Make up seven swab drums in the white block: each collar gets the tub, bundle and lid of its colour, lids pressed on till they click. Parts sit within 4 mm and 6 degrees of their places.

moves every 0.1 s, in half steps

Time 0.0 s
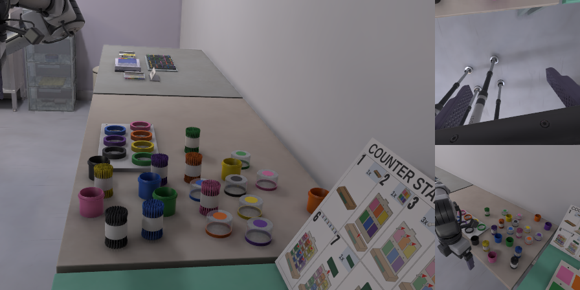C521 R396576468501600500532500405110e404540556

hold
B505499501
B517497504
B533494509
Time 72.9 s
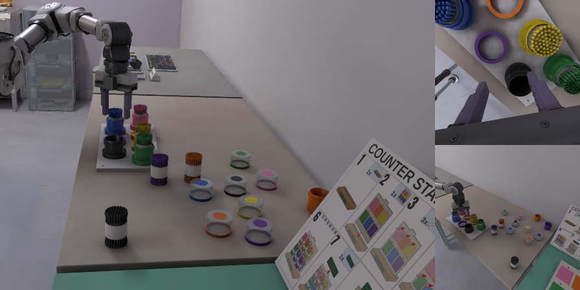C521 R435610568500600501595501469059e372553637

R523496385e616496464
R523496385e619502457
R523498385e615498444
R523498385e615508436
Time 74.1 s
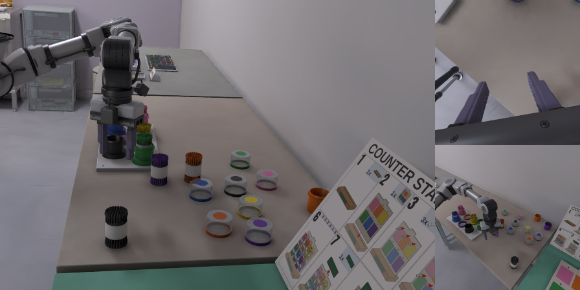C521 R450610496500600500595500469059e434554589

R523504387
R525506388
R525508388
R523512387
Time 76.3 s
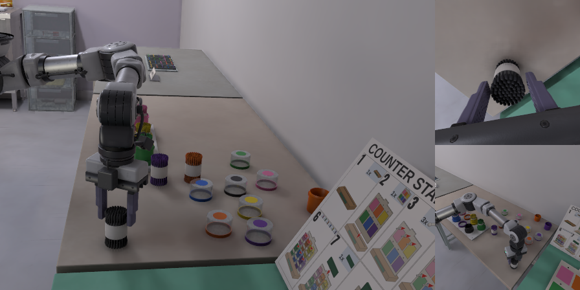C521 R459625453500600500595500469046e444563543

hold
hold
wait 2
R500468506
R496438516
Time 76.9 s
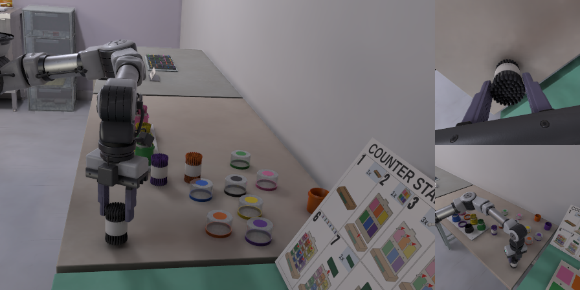C521 R459621454500600500595500469045e444562544

R491422541
R486426567
R483436587
R479448597
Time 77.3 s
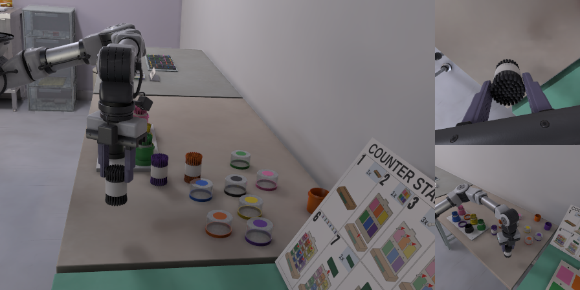C521 R455607469501600500595499469045e442554556

R478458601
R477466602
R478472605
R477476607
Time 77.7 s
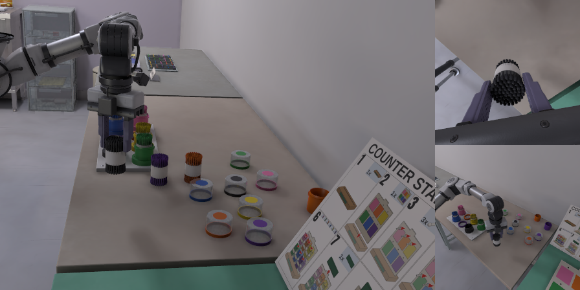C521 R451600490501600500595499469045e436549577

R477482609
R477486609
R477488609
R476490611
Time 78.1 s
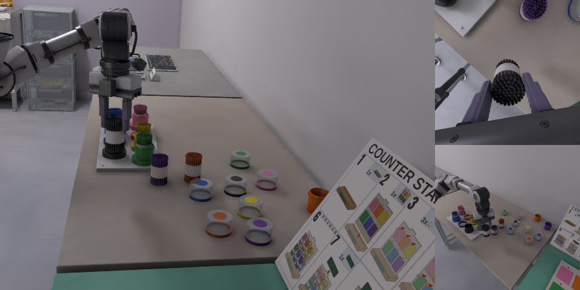C521 R446597513501600500595499469045e427549598

R476496611
R477498609
R477500609
R477502609
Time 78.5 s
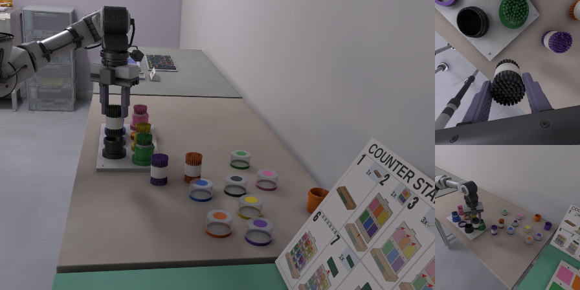C521 R441596536501600500595499469045e412553618

R476506611
R477508607e400512568
R480512593e405504554
R483518575e425514541
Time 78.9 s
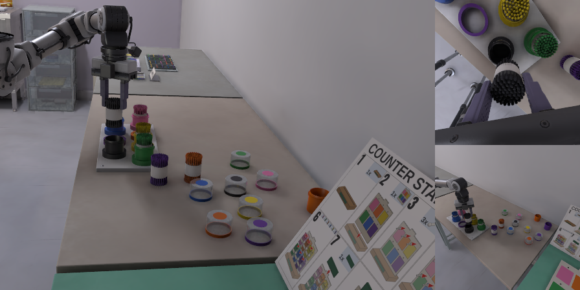C521 R437598556500600500595500469045e392557632

R490526543e459522525
R498528516
R500518500
R501508498
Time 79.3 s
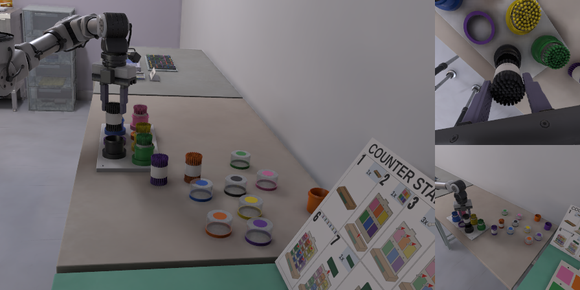C521 R436603560500600500595500469045e387561635

hold
hold
hold
R500518500
R501536503
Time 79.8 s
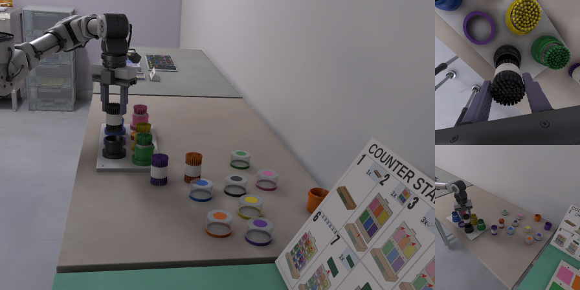C521 R436604560500600500595500469045e387562635

R501550503
R502554501
R500558500
R501556498
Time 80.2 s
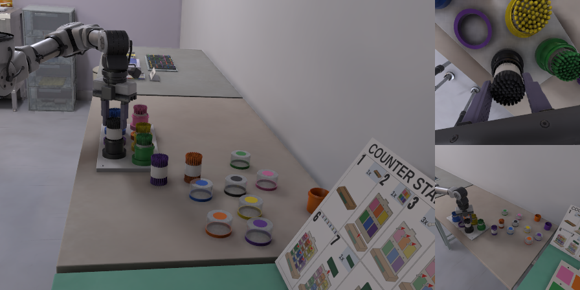C521 R436616560500600500595500469045e387567636

R500540500
R500522500500500500514
hold
hold
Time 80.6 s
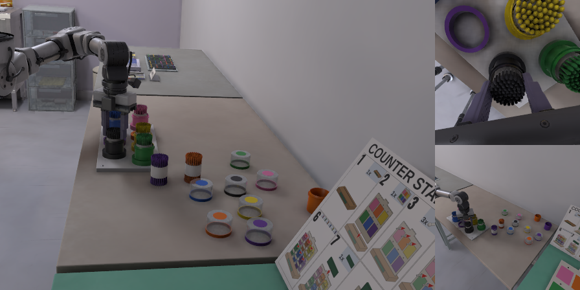C521 R436621560500600500595500469045e388570637

hold
R500500500
hold
hold
hold
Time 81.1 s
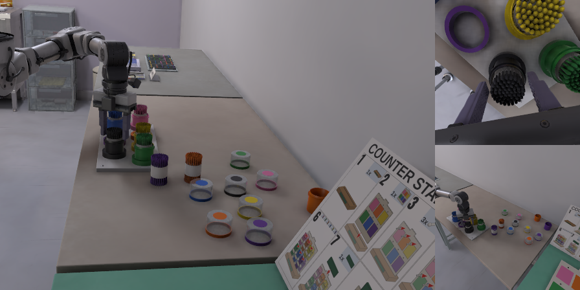C521 R436621560500600500595500469059e388570637

R501468498
R507440494500500500513
R536440473
R565460452
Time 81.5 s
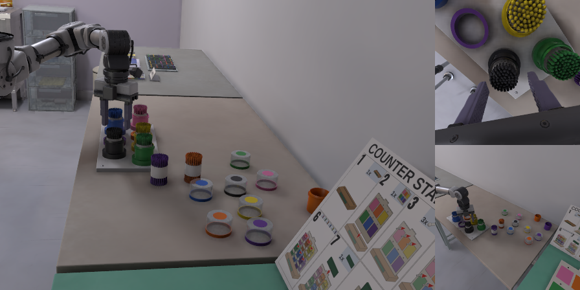C521 R439612558500600500595500469059e391565634

R583478437
R584488435
R584496435
R586500436
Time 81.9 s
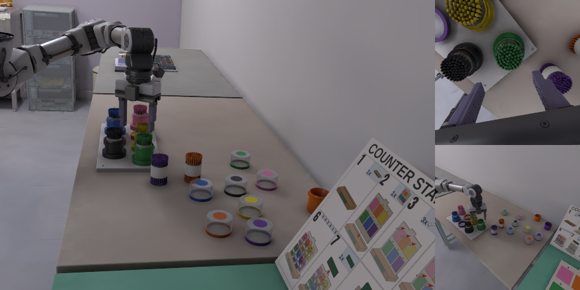C521 R456609545499600500595501469072e410561622

R588502435
R586502434
R586506434
R586512436
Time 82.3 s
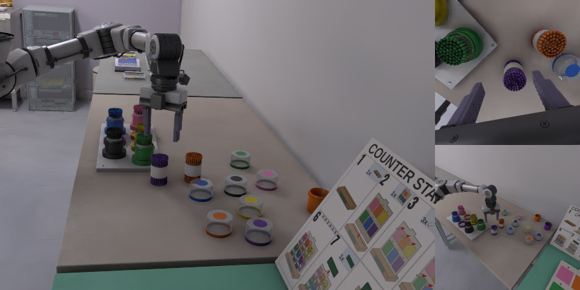C521 R474609531499600500595501469072e425560607

R585520438
R585526438
R580536440
R574548444
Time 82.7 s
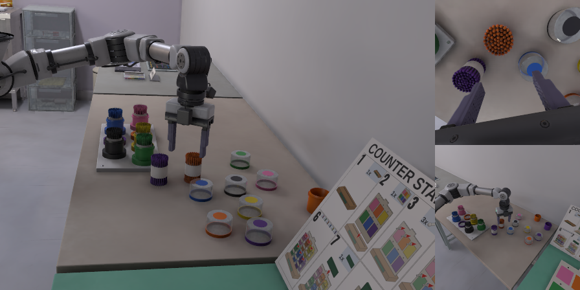C521 R492614518499600500595501469072e436563589

R558558458
R538558473
R519540490
hold
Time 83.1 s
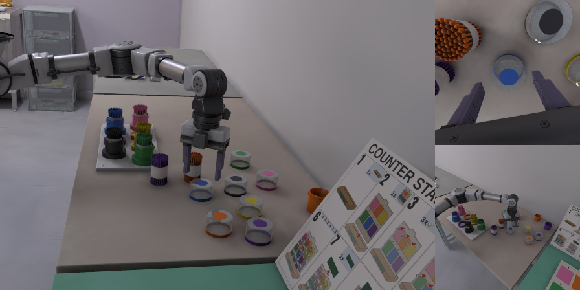C521 R500625511500600500595500468072e441569580

R502502501
hold
R500506500
R500532500
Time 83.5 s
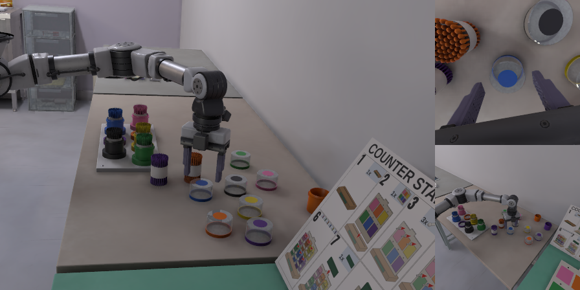C521 R500626511500600500595500469072e441569580

R500558500
R500558500
R500540500
R500518500
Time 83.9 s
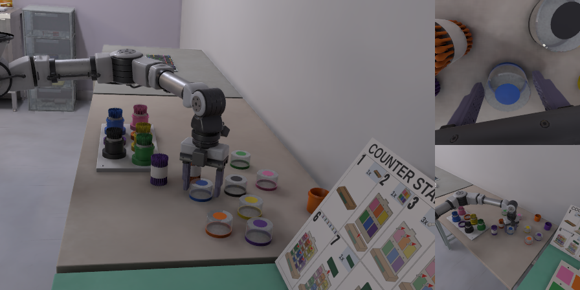C521 R500636511500600500595500469072e442574580

hold
R500500500
R500500500500500500484
hold
hold
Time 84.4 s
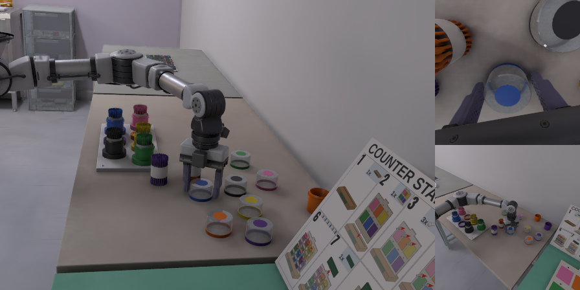C521 R500636511500600500595500469061e442575580

hold
hold
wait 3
R499464502
R496426505
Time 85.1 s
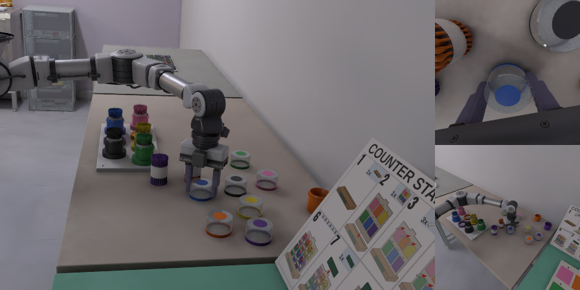C521 R501634511500600500595500469057e441574581

R489398513
R481392523
R471396538
R458410555
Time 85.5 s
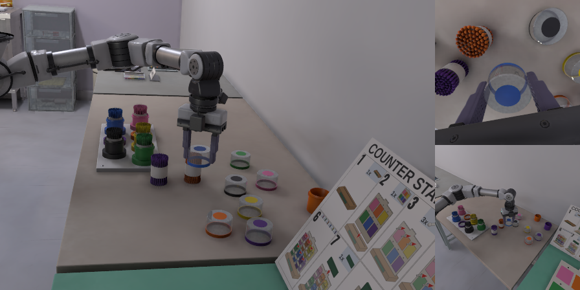C521 R497612516500600500595500469057e438563585

R446440572
R436468585
R430488591
R427498594e432506598
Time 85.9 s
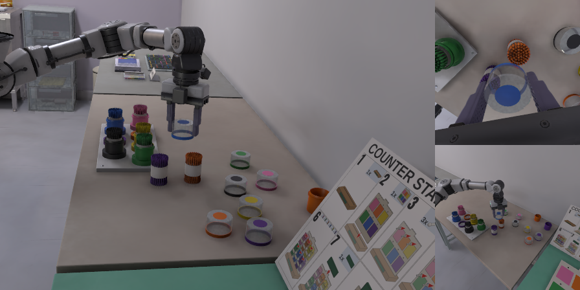C521 R484604533501600500595499469057e427558603

R427502594e427512592
R428502595
R428502595
R427502594
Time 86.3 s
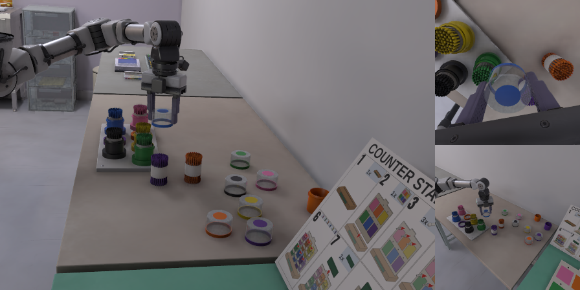C521 R469604552501600500595499469057e411560621

R427502594
R428504595
R428504595e388500554
R428504595e376484546
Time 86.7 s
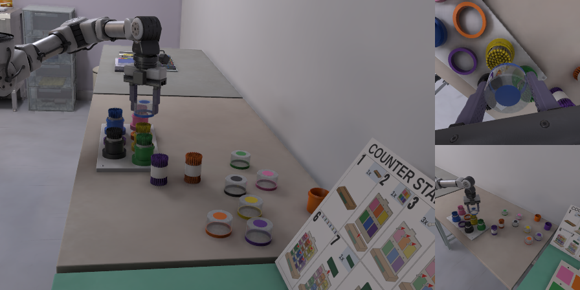C521 R454604572500600500595500469057e389561634

R427502594500500500500
R427504594
R428506595e378504519
R430506591e376490507
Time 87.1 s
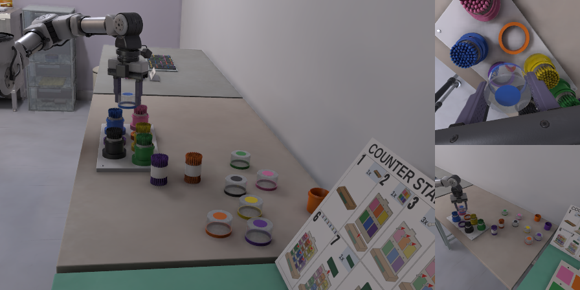C521 R439605592501600500595499468057e363562641

R436508581e393500501
R447514568e417516499
R470522540
R490526515
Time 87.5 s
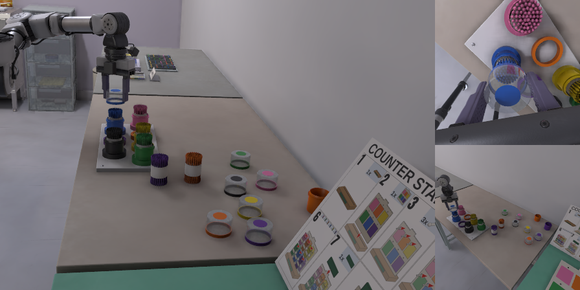C521 R428608606500600500595499469057e345564641

R500520500
hold
R500502500
hold
hold
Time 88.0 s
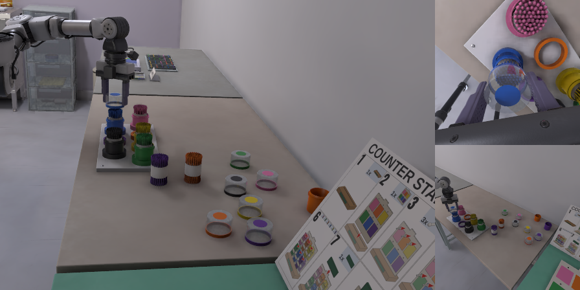C521 R428611606500600500595500469057e345565641

hold
R503512499
R503524497500502500492
R501538498500516500500
R500544500500524500500
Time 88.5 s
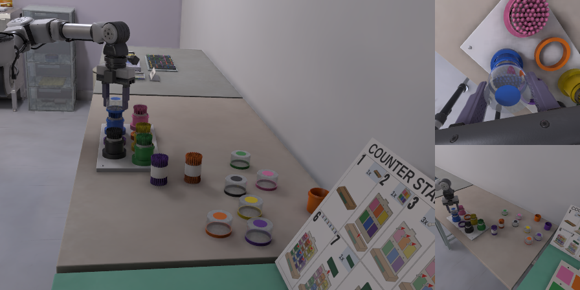C521 R428615606500600500593500464057e345568641

R500538500500506500500
R500526500500480500500
R498514499500464500500
R500508500500466500500
